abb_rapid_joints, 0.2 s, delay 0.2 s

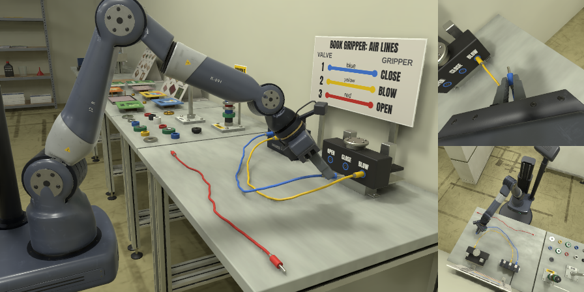R joints 20 33 81 -14 25 19, 631 -231 99, 59 -32 -74, -48 -88 0, 12. Torso joints 350. Base. Camera 69 -842 411, 40 86 -30, 91 -42 0
MoveAbsJ [20.0,32.7,81.1,-13.8,24.8,19.3], vmax, fine, tool0;
g_MoveTo 12.4;
Set_torso [350.4];
Set_base [0.0,0.0,0.0];

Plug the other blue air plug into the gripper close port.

MoveAbsJ [19.2,37.9,71.7,15.6,29.6,-21.3], vmax, fine, tool0;
g_MoveTo 0.3;
Set_base [0.2,0.1,0.0];
